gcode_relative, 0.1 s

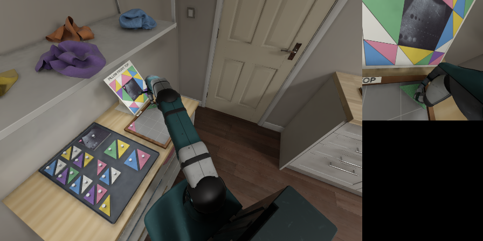R 775 -138 41, -23 7 -97, 94 -23 -24, 4, tips 15 32 124, 16 59 126, 7 44 71. Base. Camera 4 129 769, 54 -37 -76, -56 -83 0

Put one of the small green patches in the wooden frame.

G91 G1 X1.2 Y-0.1 Z0.3 A0.1 B-0.1 C-0.5 S0.0
